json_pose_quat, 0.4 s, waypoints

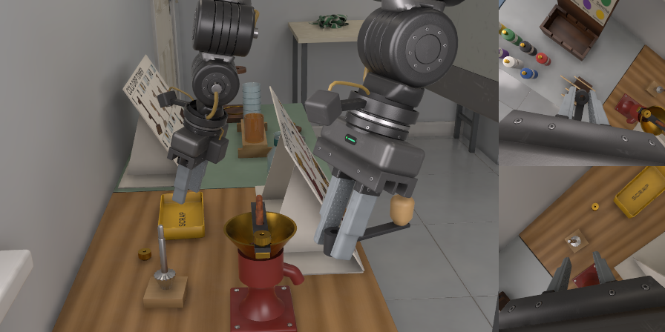R 579 -113 209, 24 -17 -95, -61 -79 -1, 41. L 477 296 316, 35 7 -94, 19 -98 0, 23. Base. Camera 683 793 618, -21 -90 -38, -97 24 -3
{"right": {"position": [0.579, -0.113, 0.209], "rotation": [0.043, 0.935, -0.321, 0.144], "gripper": 0.041}, "left": {"position": [0.477, 0.296, 0.316], "rotation": [0.017, -0.979, -0.095, -0.178], "gripper": 0.023}, "base": [0.000, 0.000, 0.000]}

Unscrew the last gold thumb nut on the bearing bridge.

{"right": {"position": [0.549, -0.059, 0.230], "rotation": [-0.013, 0.708, -0.701, 0.088]}, "left": {"position": [0.477, 0.296, 0.317], "gripper": 0.000}}
